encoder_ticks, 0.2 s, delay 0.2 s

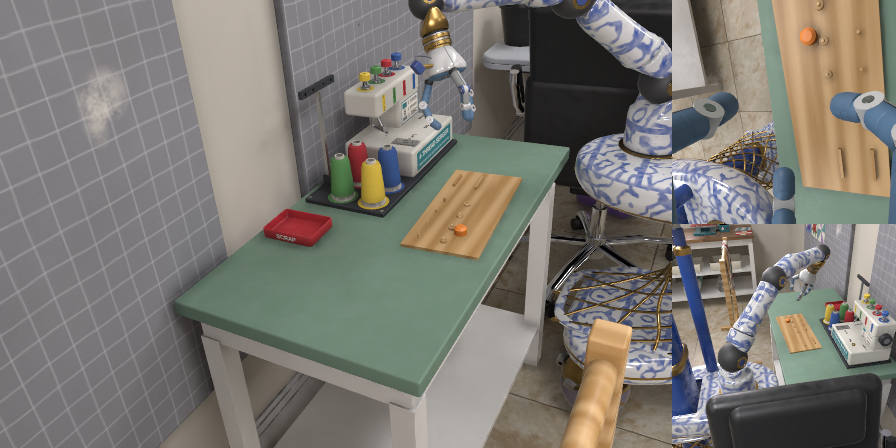R joints -42 42 -2 50 29 96 80, 400 442 973, -39 27 -88, 68 -57 -47, 72, tips 0 -44 147, 38 23 147, -38 22 147. Torso joints 381. Base. Camera -96 1639 1470, 50 -71 -50, -85 -53 -10
1574,2523,2021,2617,2376,3137,2959,72,0,-44,147,38,23,147,-38,22,147,381,0,0,2048

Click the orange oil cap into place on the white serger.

1420,2592,1984,2573,2235,3074,2981,72,0,-43,147,38,23,147,-38,22,147,381,0,0,2048
